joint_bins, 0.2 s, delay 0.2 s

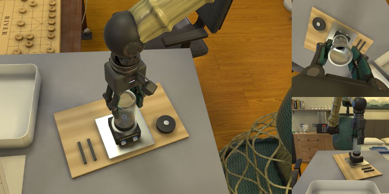R joints 156 -10 8 98 7 -56 78, 728 -64 172, 0 1 -100, 94 35 0, 56. Torso joints 476. Camera 808 364 813, -17 -55 -81, -98 21 7

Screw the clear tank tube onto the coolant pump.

128 127 128 127 128 127 129 154 128
